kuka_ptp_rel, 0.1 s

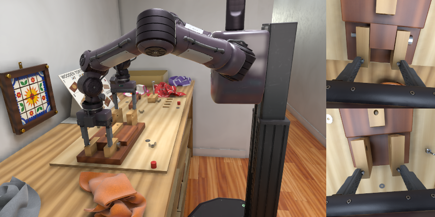R joints 118 1 -123 77 -64 34 -103, 535 6 946, 0 0 -100, 100 -2 0, 79. L joints 118 42 -131 88 -69 21 41, 540 302 909, 0 0 -100, -100 2 0, 79. Torso joints 677. Base. Camera 170 989 1279, 17 -93 -32, -98 -17 -4

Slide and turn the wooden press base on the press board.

R: PTP_REL {A1 0.00, A2 1.76, A3 1.23, A4 2.78, A5 -0.63, A6 -1.55, A7 3.76}
R: GRIP(69.3)
L: PTP_REL {A1 -0.55, A2 -1.77, A3 -0.03, A4 -1.73, A5 0.31, A6 1.05, A7 -2.72}
L: GRIP(69.3)
